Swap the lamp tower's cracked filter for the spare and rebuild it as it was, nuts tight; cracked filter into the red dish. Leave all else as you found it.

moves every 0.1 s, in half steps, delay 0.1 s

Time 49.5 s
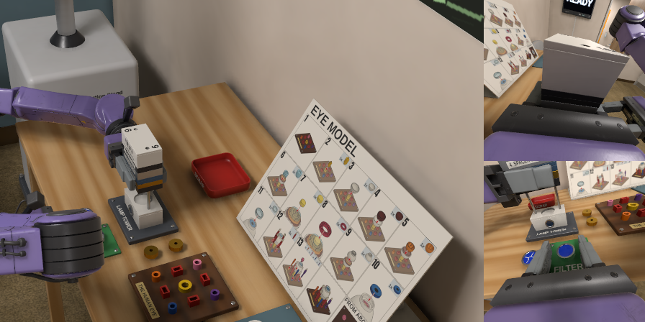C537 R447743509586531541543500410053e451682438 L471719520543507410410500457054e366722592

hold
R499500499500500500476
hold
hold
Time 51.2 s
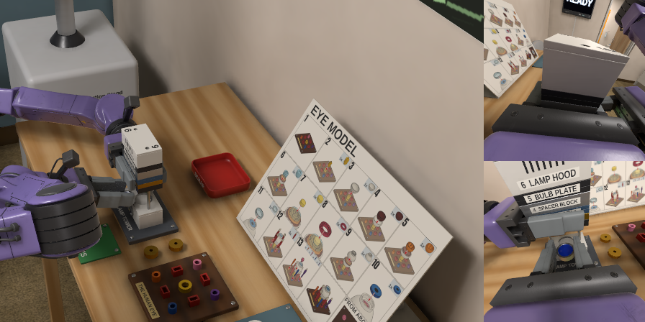C537 R462731526586531540542500409035e449672440 L471719520543507410410500457054e366722592

R510500505
hold
hold
hold
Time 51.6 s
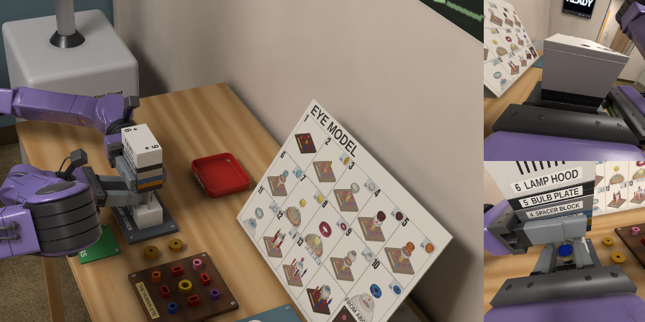C537 R464731527586531541543500409035e449672440 L471719520543507410410500457054e366722592

hold
R501500501
R505500503
R510500505
R511500503
R512500505
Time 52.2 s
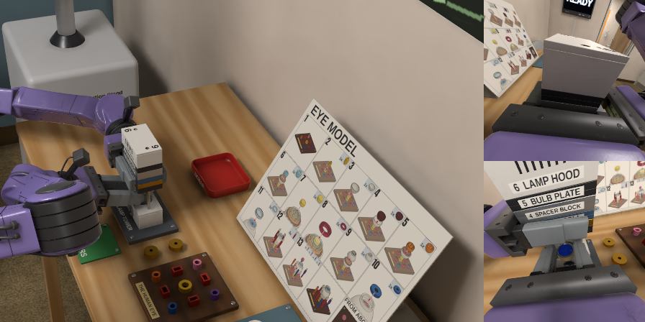C537 R465731528586531540542500409035e449672440 L471719520543507410410500457054e366722592

R512500505
R512500505
R511500506
R510500505
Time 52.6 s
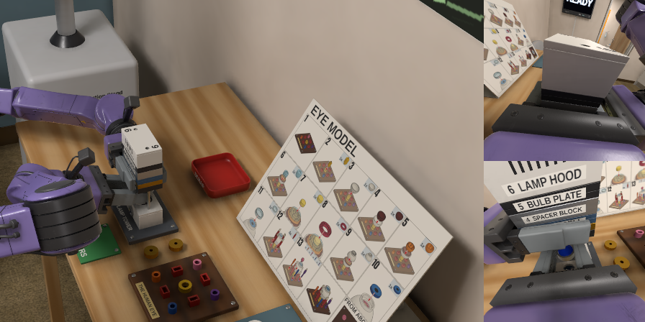C537 R467731529586531540542500409035e449671440 L471719520543507410410500457054e366722592

R508502503
R504504502
R500508500
R499510499
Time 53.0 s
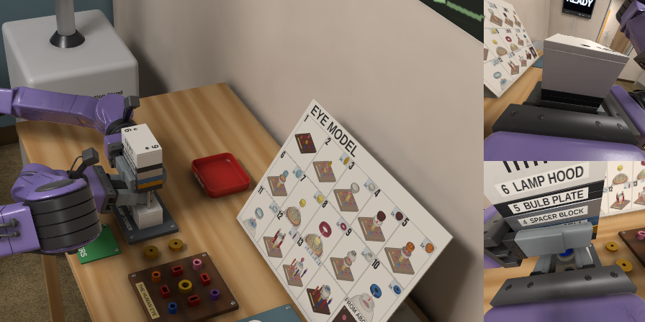C537 R468732529586531540542500409035e449672441 L471719520543507410410500457054e366722592

R499510499
hold
hold
hold
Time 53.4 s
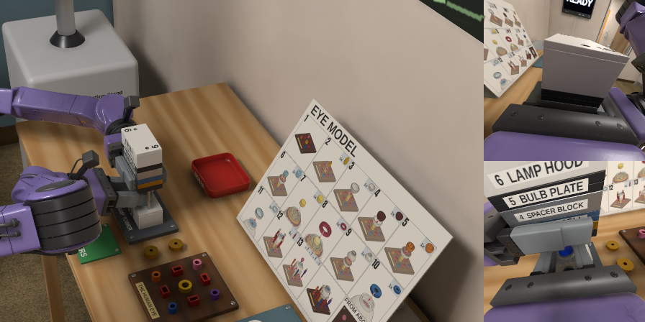C537 R468733529586530541543500409035e449672441 L470719520543507410410500457054e366722592

R497504500499500501500
R499498499500500500500
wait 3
R500498500500500500510
R499498501500500500503
R493498498
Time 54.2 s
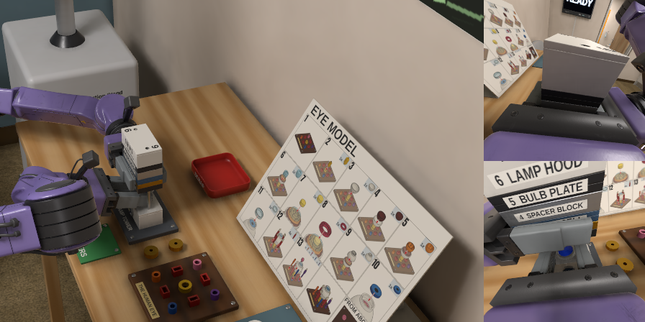C537 R468733529586530541543500410039e449672441 L470719520543507410410500457054e366722592

R479498492499500501500
R464496484
R450492477e500504497
R441488472e503504492
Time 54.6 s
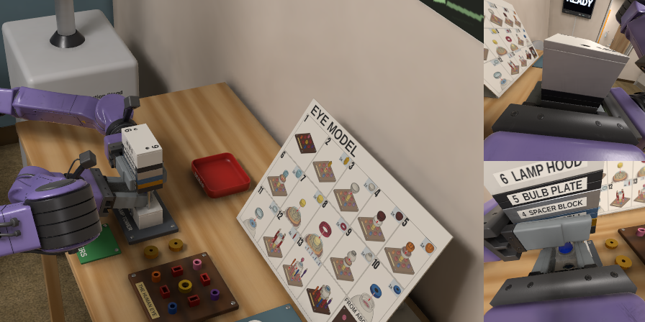C537 R465733528586531540543500410038e449672441 L471719520543507410410500457054e366722592

R434484468e503506492
R436482461498500507503e503498482
R445486450492500521500
R463492440482502537500
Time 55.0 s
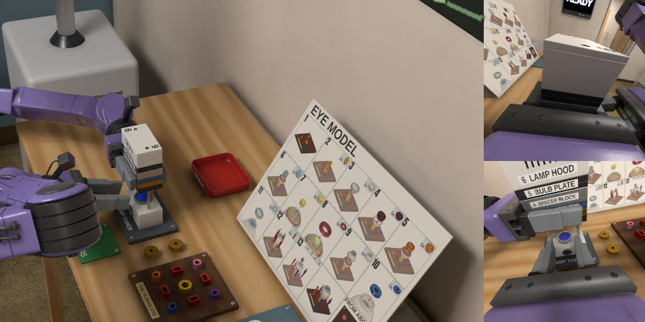C537 R456731523585533541543500410041e449671438 L471719520543507410410500457054e366722592

R484502434474502552500e499466402
R503508434469500565500e493474386
R515512436467500572500e490484380
R521512439467500575500e486492397
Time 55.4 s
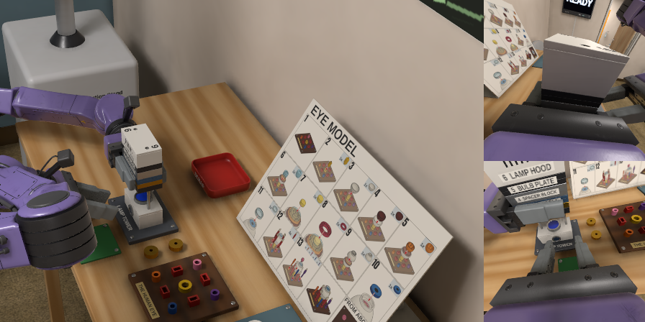C537 R453731512573560533542499409041e449667422 L470719520543507410410500457054e366722592

R523512442467500575500e487498416
R527514446470500575500e489506440
R536516450470500575500e495512464
R546522459470500572500e503518495 L499498499
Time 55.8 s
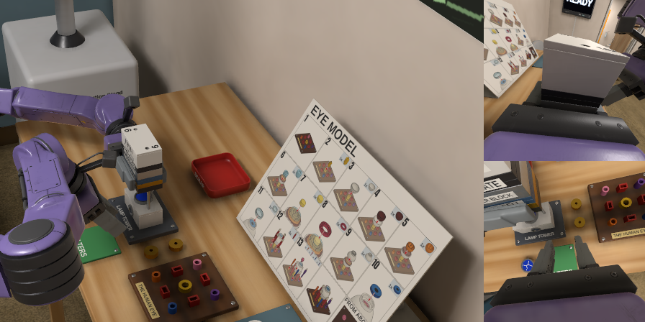C537 R458734503542589519542499409041e447667411 L470719520543507410410500457054e366722592

R561530475472498568500 L499502499
R570538491475498557500 L500506500
R565536504482498543500 L499508501
R549528507489500526500
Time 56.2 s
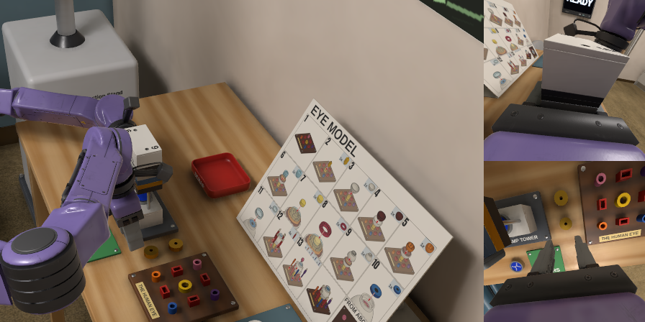C537 R468739499509600504543500409041e449671417 L471720520543507410410500457054e366722592

R529516506494500514500
hold
hold
hold
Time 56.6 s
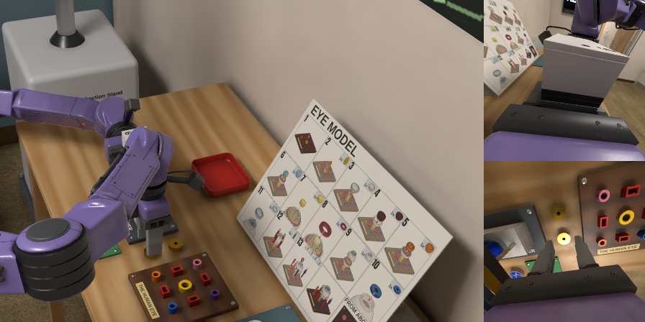C537 R473742501500600500543500410041e450673421 L471721520543507410410500457054e366722592

L499498499
hold
R497500500
R497504500
R497508500 L500498500
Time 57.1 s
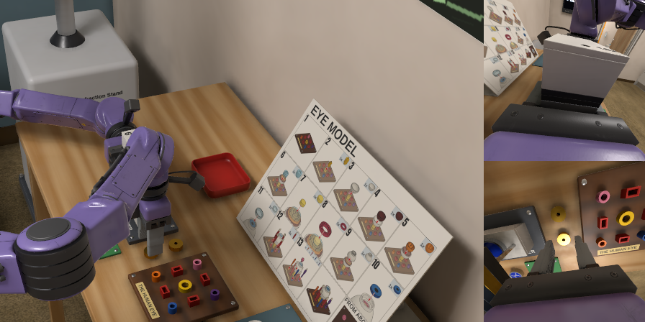C537 R473742501500600500543500410041e450673421 L471721520543507410410500457054e366722592

R499512501 L500502500
R499512501 L499508499
R499514501 L497510500
R497512500 L497512500
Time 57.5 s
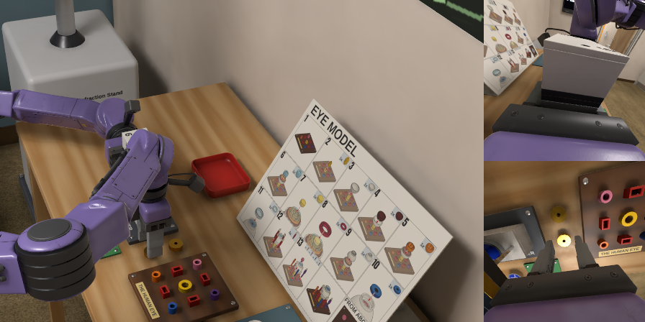C537 R473744501500600500543500410041e450673422 L471722520543507410410500457054e366723591

R497514500 L497510500
R497514500 L499510499
R499514499 L499510499
R499512499 L500512500
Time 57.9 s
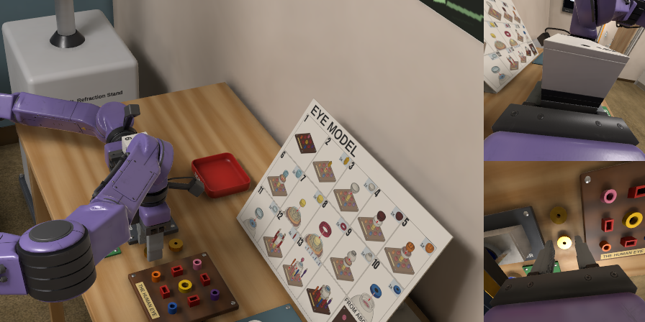C537 R473746501500600500543500410041e450674422 L471724520543507410410500457054e366724591

R499512499 L499512501
R499512499 L497512500
L497510500
R499504501500500500473 L497510500
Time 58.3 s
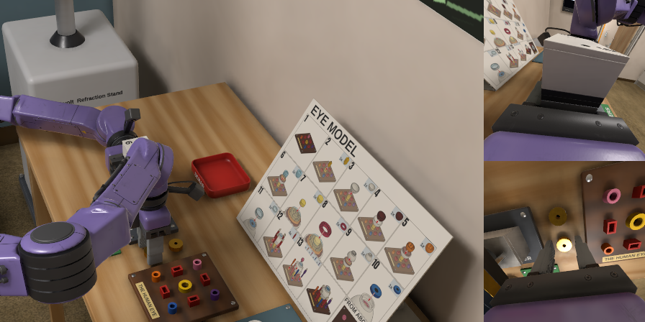C537 R473748501500600500543500410041e450675422 L471727520543507410410500457054e365725590

L497510500
L497510500
R499498499 L499510501
Re500508494 L500512500
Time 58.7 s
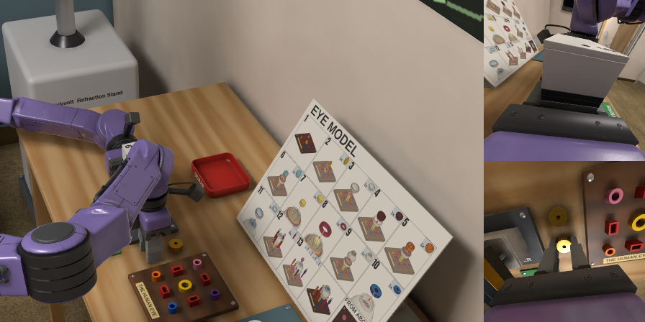C537 R473749501500600500543500410026e451675422 L470729520543507410410500457054e365726590

L500512500
L499512499
L496510498
L497508500
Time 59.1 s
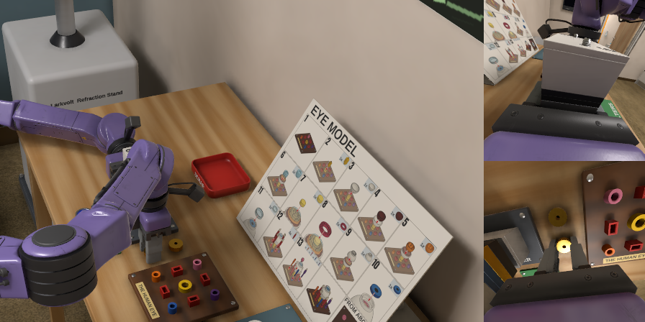C537 R473749501500600500543500410026e451676422 L471732520543507410410500457054e365727589

L497504500
hold
hold
R497478500 L499502499500500500522
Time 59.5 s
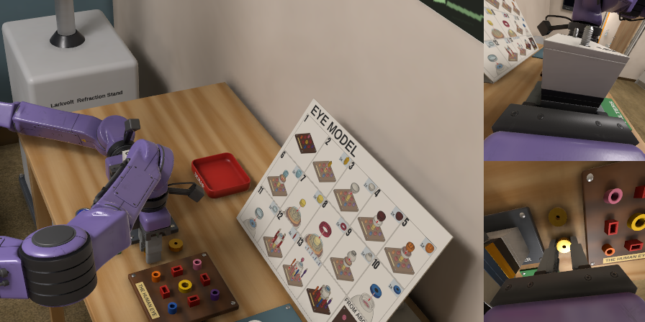C537 R473749501500600500543500410026e451676422 L470733520543507410410500457054e365727589

R497452500 L497500503
R499414501 L489500521
R500386503500496500500 L479496545
R499368508500478500500e489448502 L464490580
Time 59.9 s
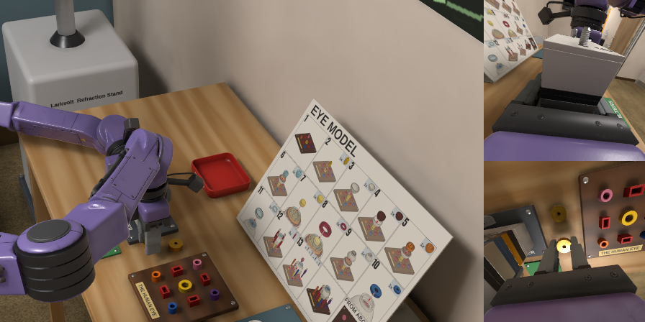C537 R473738501500600500543500410026e450671421 L469732523543507410410500457076e364727590

R498358515500458500500e489452512 L450486606
R496358522500436500500e490458522 L438484614501500501500
R495362534500420500500e491462535 L427484605505500503500
R494386551500400500500e495476555 L408486568514500506500
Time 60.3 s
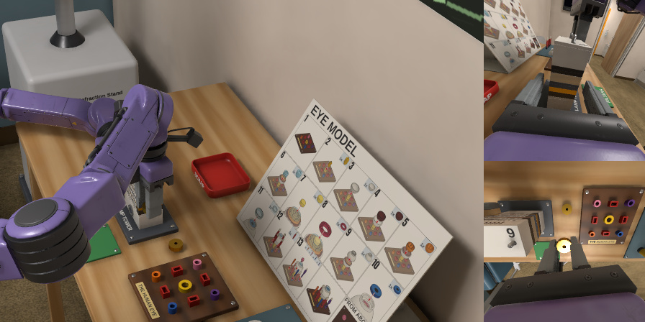C537 R472716504500600500566500425026e448664423 L460730539543508410410500457076e353724598

R492414569500384500500e498494574 L390490523522502510478
R488452580500376500500e501512585 L382504476536502516500
R488480583500382500500e501526585 L387520442548502524500
R492508563501406499500 L415536423556502527500
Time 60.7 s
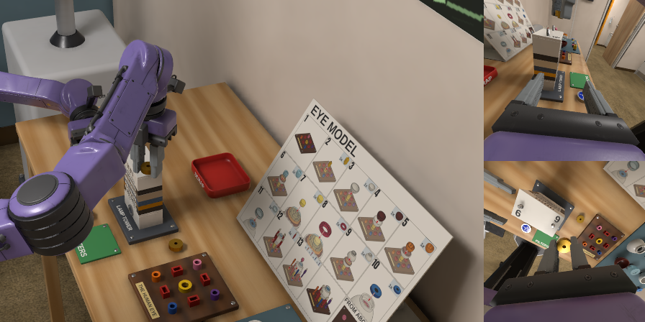C537 R471706515500600500598500479026e448664436 L443730540542526413410500457076e339715606

R496522541501434499500 L445544417556502527500
R497524518501462499500 L473542430548500521500
L489532448536500516500
L495520470
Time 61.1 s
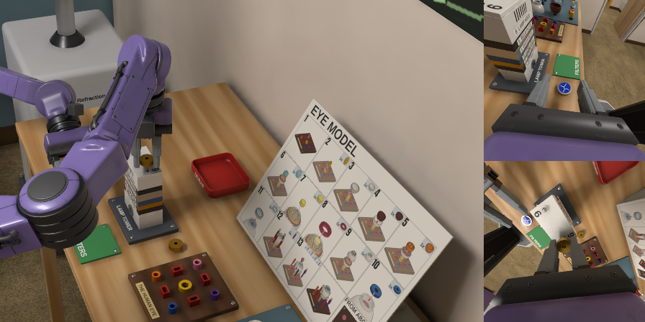C537 R470709520500600500600500509026e448668441 L437737528536553423410500457054e342708608

R499500501 L497508487511500503500
hold
L499500499
hold
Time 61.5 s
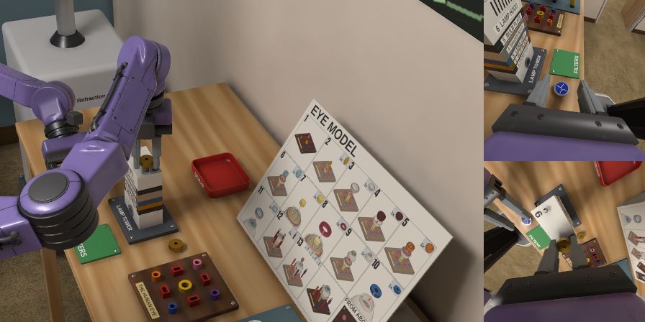C537 R470709521500600500600500510026e448668441 L436738526535557426410500457054e344707608

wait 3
R500500500
L501500499
hold
hold
R500500500 L500500500
hold
hold
R503500500
R504504499
R504506499
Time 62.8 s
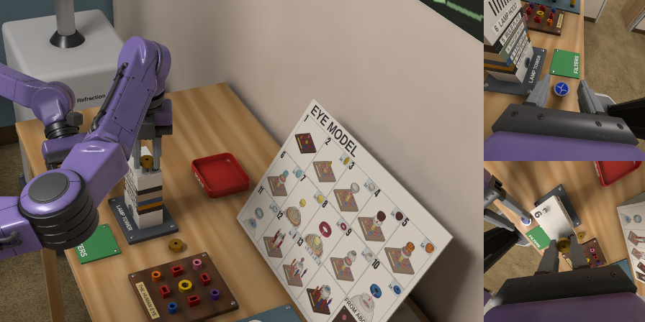C537 R470709521500600500600500509026e448668441 L437738526535557426410500457054e344707608

R503510500
R503512500
R500512500
R501514499500524500500
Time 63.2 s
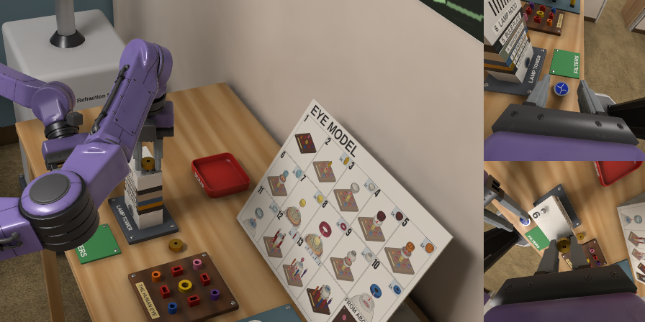C537 R470710521500600500600500509026e448669441 L436738526535557426410500457054e344707608

R500508500500568500500
R500502500500610500500e492470497
R500502500500638500500
R501502499500624500500
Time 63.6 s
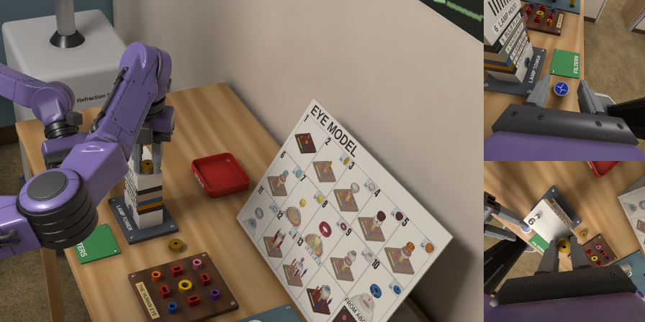C537 R470712521500600500596500474025e448666440 L436738526535557426410500457054e344707608

R501502499500584500500
hold
hold
hold
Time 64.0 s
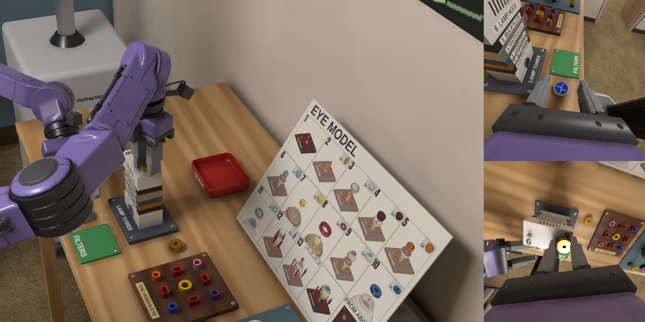C537 R470712521500600500575500434025e446662440 L436738526535557426410500457054e344708608

hold
hold
R501500499500500500500
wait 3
R501500499500498500510 L503516492
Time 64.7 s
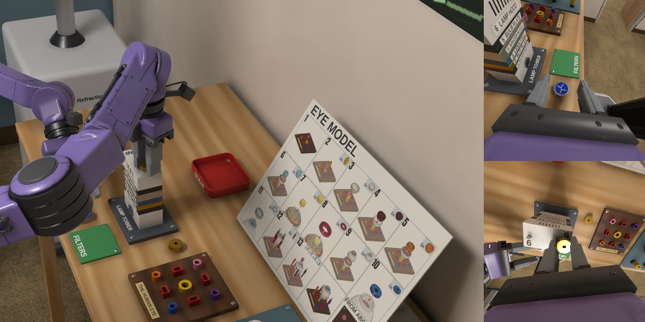C537 R470712521500600500574500432025e446662440 L436738526535557426410500457054e344708608

R500500497500498500503 L508530485
R492500488 L510538481
R491500484 L509536484
R517498507 L506524489
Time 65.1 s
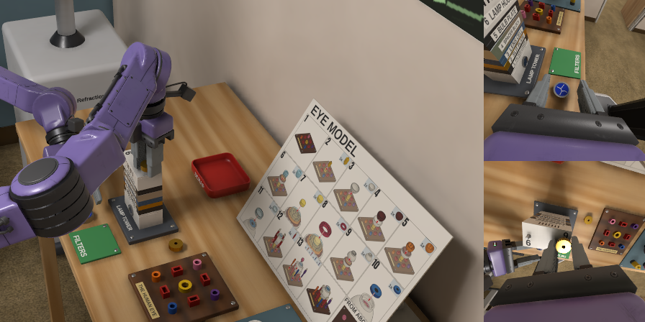C537 R470712520500600500574500433029e447662439 L438742524535557426410500457054e346710607

R543498537 L502514493500500500474
R544500547
R521502535 L501502501
R474502486 L501486501
